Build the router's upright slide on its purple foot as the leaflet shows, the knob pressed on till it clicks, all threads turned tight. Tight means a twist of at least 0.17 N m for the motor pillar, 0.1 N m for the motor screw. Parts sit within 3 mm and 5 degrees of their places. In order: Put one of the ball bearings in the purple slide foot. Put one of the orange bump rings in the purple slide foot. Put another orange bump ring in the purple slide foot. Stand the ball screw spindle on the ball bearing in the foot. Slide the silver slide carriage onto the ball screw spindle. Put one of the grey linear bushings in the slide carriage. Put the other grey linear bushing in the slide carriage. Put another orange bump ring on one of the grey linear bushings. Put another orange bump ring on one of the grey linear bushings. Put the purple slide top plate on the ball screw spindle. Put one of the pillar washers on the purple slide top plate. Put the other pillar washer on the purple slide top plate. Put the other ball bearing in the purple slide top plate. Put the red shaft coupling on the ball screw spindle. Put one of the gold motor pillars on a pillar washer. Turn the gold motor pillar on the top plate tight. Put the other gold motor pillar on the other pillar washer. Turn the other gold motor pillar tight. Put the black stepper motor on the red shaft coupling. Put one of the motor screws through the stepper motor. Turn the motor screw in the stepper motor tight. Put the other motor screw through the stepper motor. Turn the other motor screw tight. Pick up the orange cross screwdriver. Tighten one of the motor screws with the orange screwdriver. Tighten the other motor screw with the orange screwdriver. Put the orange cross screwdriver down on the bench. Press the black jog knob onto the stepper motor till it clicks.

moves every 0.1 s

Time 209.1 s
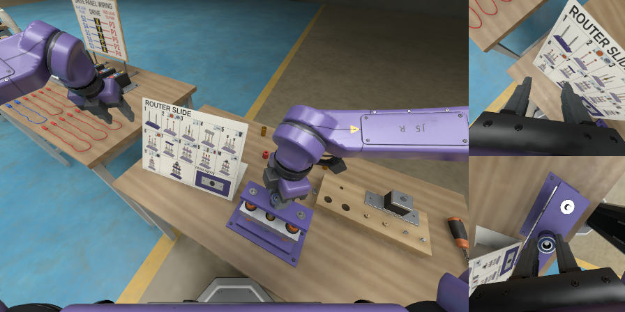C550 R530603303501600500519500402030e610537281 L420583358494594534598500518051e384540266 E500550

R500512500
R500511500
R500510500
R500508499
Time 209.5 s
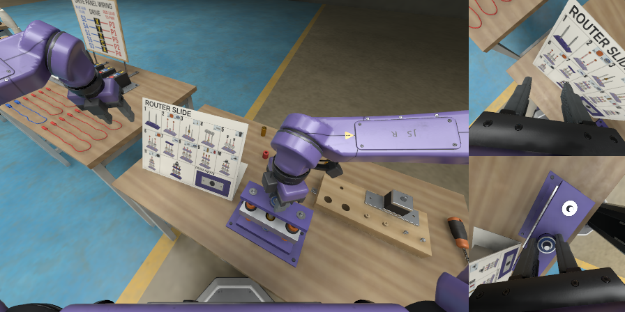C550 R530607303501600500519499402030e610538282 L420583358494594534598500518051e384540266 E500550

hold
hold
R500501500
R500501500500500500500
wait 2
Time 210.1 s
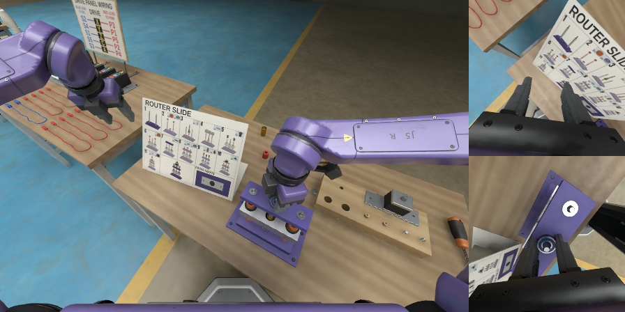C550 R530608303500600500519500402030e610538282 L420583358494594534598500518051e383540266 E500550

R500501500500500500515
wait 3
R500500500
R500493500
R500484500500500500503
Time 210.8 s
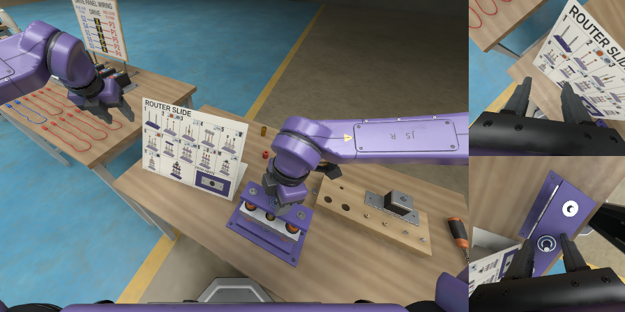C550 R530607303500600500519500402045e610538282 L420583358494594534598500518051e384540266 E500550

R500468502
R501457506
R502458515
R503469526
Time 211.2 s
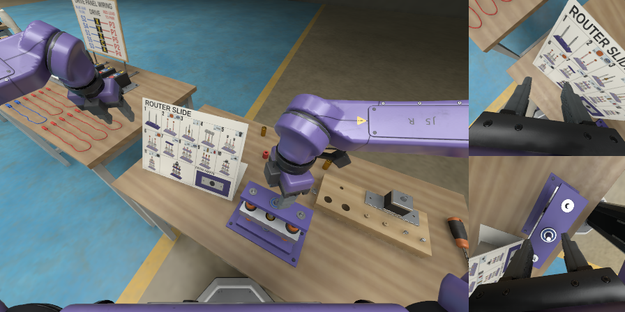C550 R530597304500600500519500402048e610535279 L420583358494594534598500518051e384540266 E500550

R504491540
R505511551
R506529559
R507539562
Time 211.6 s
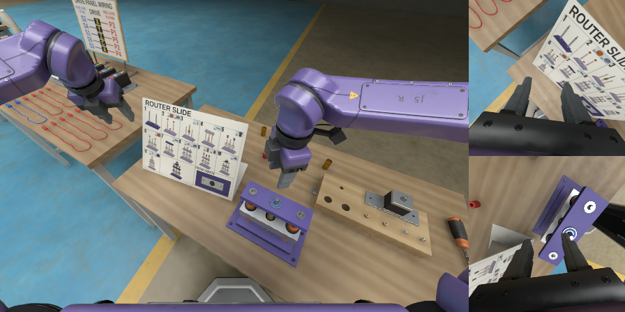C550 R531597317500600500519500402048e607535282 L420583358494594534598500518051e384540266 E500550

R507544563
R508545563
R507546563
R507546563501499500500
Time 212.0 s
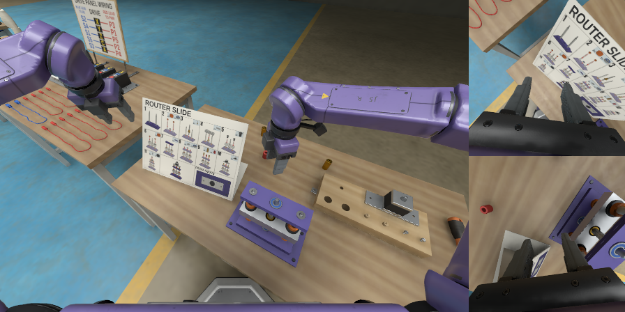C550 R533609336500600499519499402048e602541290 L420583358494594534598500518051e384540266 E500550

R507547562
R507547562
R507547562
R507547563
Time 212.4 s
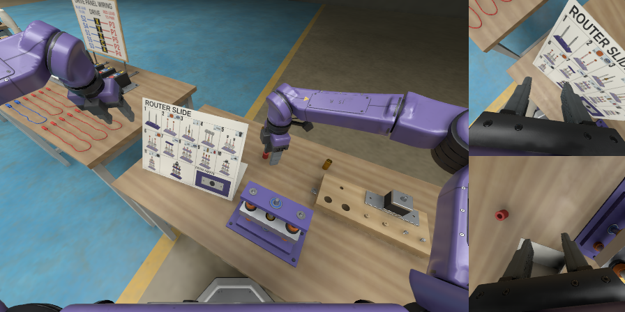C550 R535623355500600499520499402048e594549299 L420583358494594534598500518051e384540266 E500550

R507546563
R507546562
R506544556
R505542549
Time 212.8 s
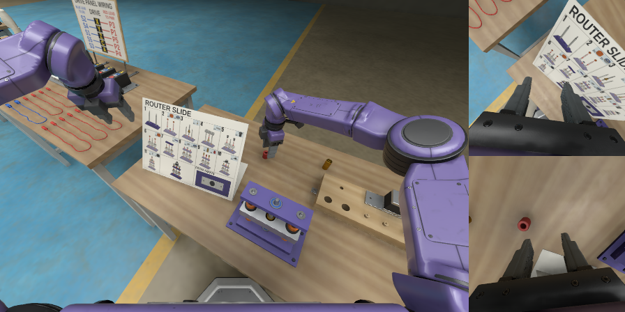C550 R537636373500600499520499402048e583560307 L420583358494594534598500518051e384540266 E500550

R504535537
R503528525
R502518514
hold
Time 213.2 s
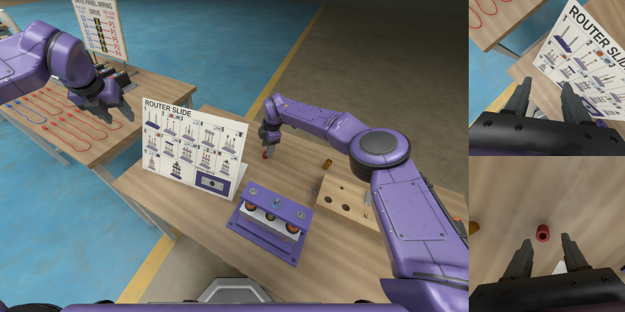C550 R538646382500600499520499402048e574569310 L420583358494594534598500518051e384539266 E500550

R500505503
hold
hold
hold
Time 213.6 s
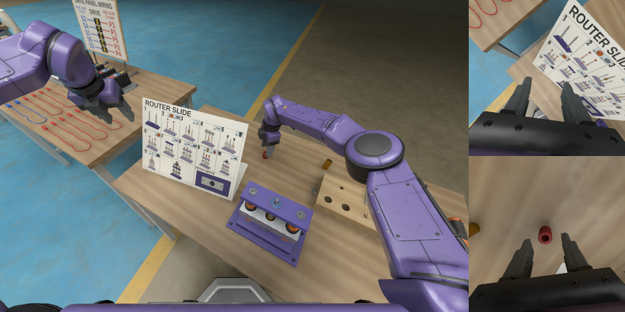C550 R538647383500600500520500402048e573570310 L420583358494594534598500518051e384540266 E500550

R500506501
R501511502
R501517503
R501520503
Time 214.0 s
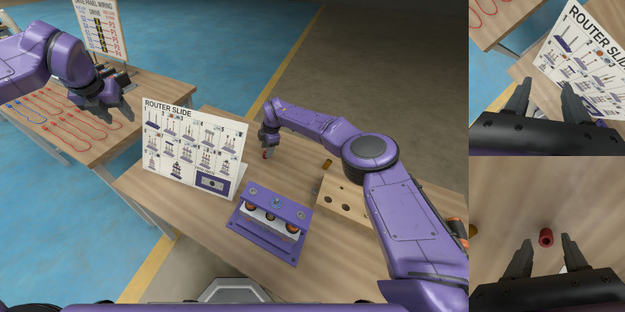C550 R539650384500600500520500402048e572572310 L420583358494594534598500518051e384540266 E500550

R500520502
R500519500
R500513500
hold
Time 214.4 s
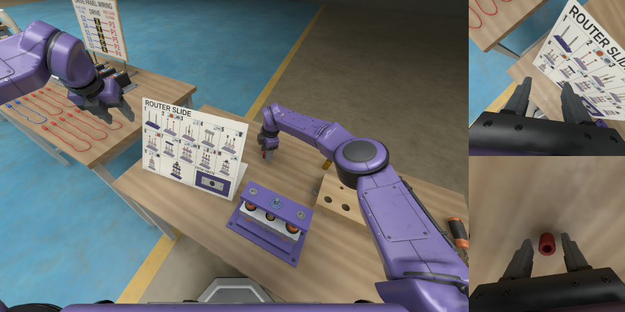C550 R539655384500600500520500402048e570576310 L420583358494594534598500518051e384539266 E500550

hold
R500500500500500500495
hold
R500500499500500500495
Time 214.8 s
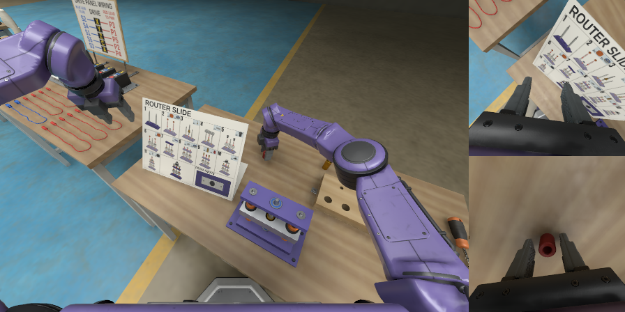C550 R539656384500600500520500402041e570577310 L420583358494594534598500518051e384540266 E500550

R500500500500500500495
R500500500500500500495
R500500500500500500495
R500500500500500500495
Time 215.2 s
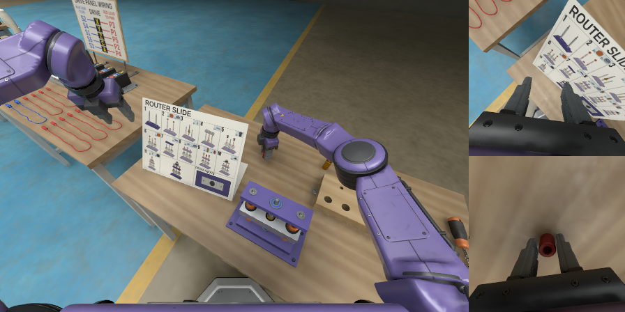C550 R539656384500600500520500402031e570577310 L420583358494594534598500518051e384540266 E500550

R500500500500500500495
R500500500500500500495
R500500500500500500495
R500500499500500500495
hold
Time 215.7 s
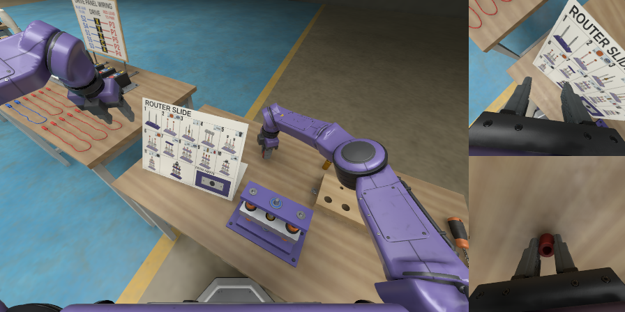C550 R539656384500600500520500402025e570577310 L420583358494594534598500518051e384540266 E500550

R500500499500500500495
R500500500
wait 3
R500493498
R500486494
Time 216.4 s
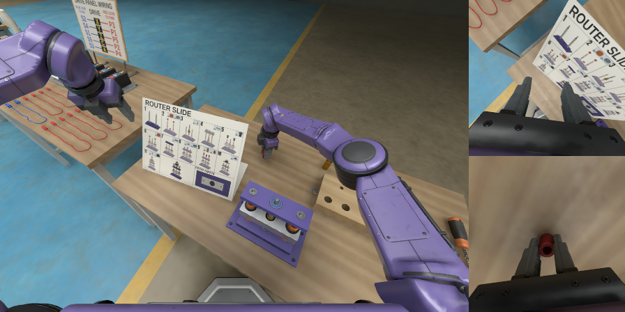C550 R538656384500600500520500402025e570576310 L420583358494594534598500518051e384540266 E500550

R499476483
R497469470
R495461456
R494456447
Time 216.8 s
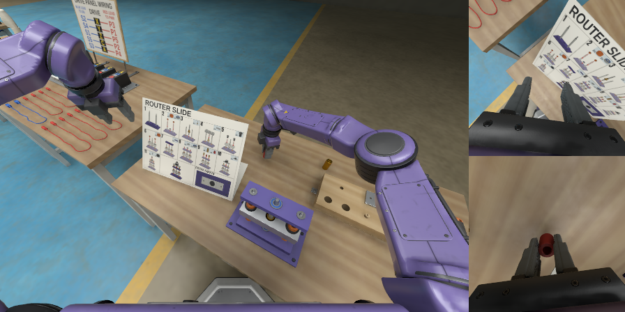C550 R538649379500600501520500402025e579568309 L420583358494594534598500518051e384540266 E500550

R494452441
R494451439
R494450438
R494450438
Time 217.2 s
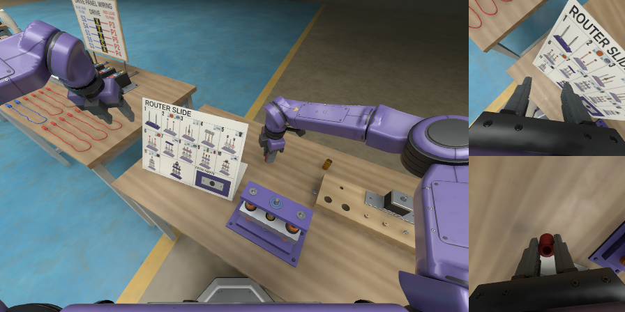C550 R536634360500600501520501402025e592555302 L420583358494594534598500518051e384540266 E500550

R494450438
R493450439
R493450439
R494450439
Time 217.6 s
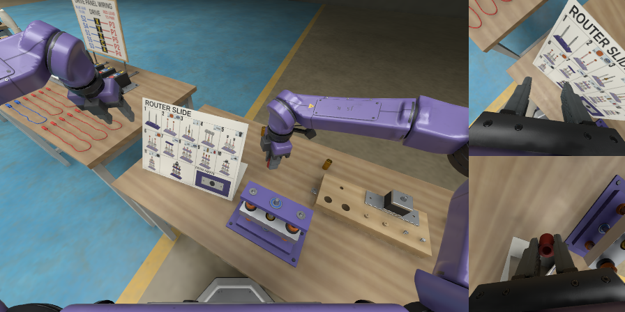C550 R534619342500600501520501402025e601546294 L420583358494594534598500518051e384540266 E500550

R494451438
R494451438
R494451438499500500500
R494451439
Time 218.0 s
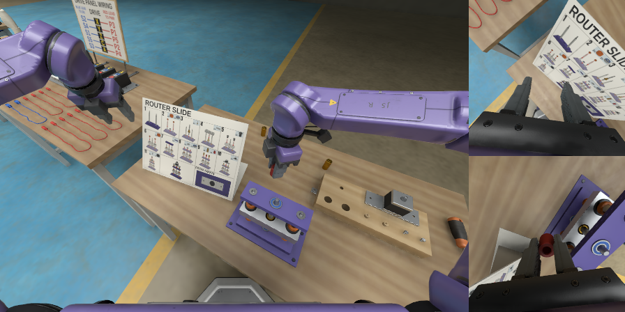C550 R532604324500600501520501402025e606539286 L420583358494594534598500518051e384540266 E500550

R494454442
R494459446
R496470456
R497482467
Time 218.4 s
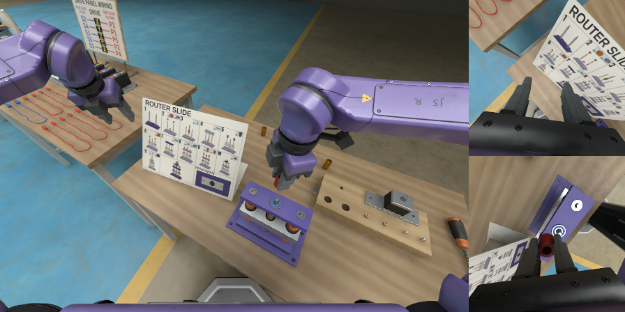C550 R530591308500600501520501402025e609534279 L420583358494594534598500518051e384540266 E500550

R498491480
hold
hold
hold
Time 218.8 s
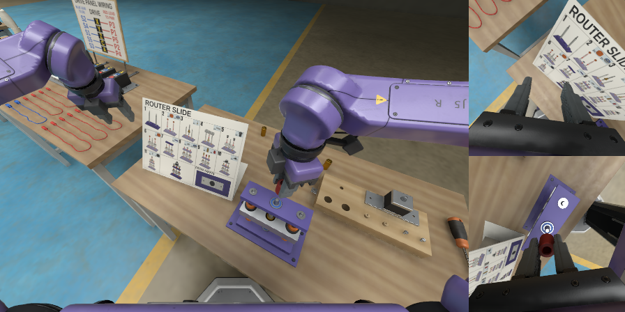C550 R530589303500600500520500402025e610533277 L420583358494594534598500518051e384539266 E500550

hold
R500508499
R500516499
R500525499
R500528500
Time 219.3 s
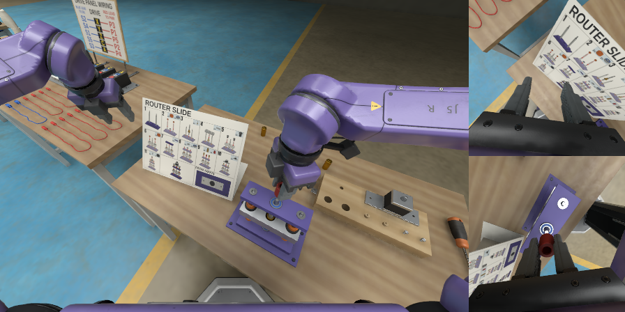C550 R530593303500600500520500402025e610534278 L420583358494594534598500518051e384540266 E500550

R500525500
R500520500
R500515499
R500513499
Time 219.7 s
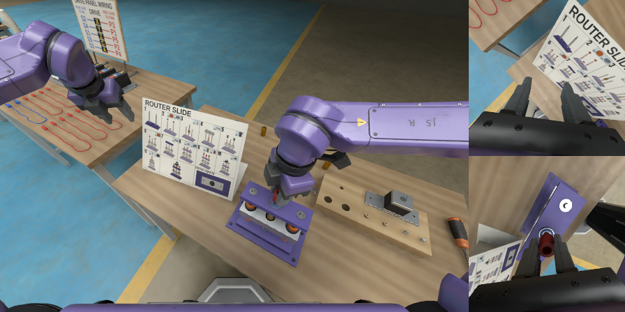C550 R530600303500600500520500402025e610536280 L420583358494594534598500518051e384540266 E500550

R500513500
R500513500
hold
hold
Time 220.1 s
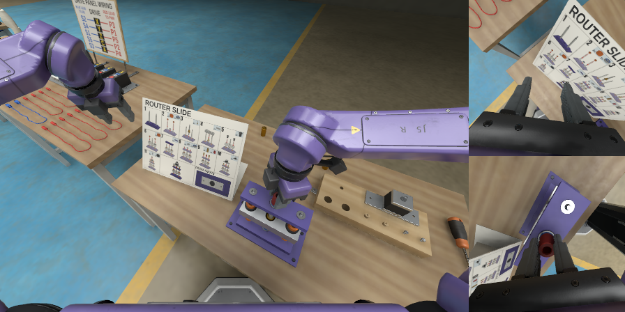C550 R530603303500600500520500402025e610537281 L420583358494594534598500518051e384540266 E500550

hold
hold
hold
R500501500500500500514
hold
